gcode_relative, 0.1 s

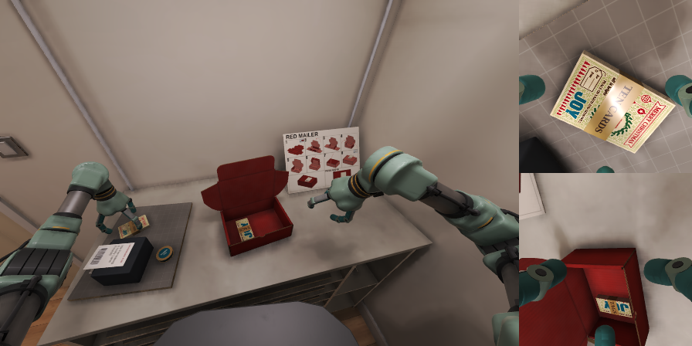R 460 -243 221, 43 17 -89, -82 49 -30, 69, tips 0 -42 146, 36 21 147, -37 21 147. L 575 476 62, 1 0 -100, 100 9 1, 103, tips 0 59 147, 52 -30 146, -52 -30 147. Base. Camera 112 -7 633, 79 -7 -61, -9 -100 0

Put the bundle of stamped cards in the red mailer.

T1 G91 G1 X0.0 Y0.0 Z0.0 A0.0 B0.0 C0.0 S68.7
T2 G91 G1 X-0.2 Y0.1 Z-6.9 A0.0 B0.0 C0.0 S95.0
T2 M100 (thumb) 0.0 -1.0 0.9
T2 M100 (index) -1.8 0.9 0.0
T2 M100 (middle) 1.9 1.2 0.2
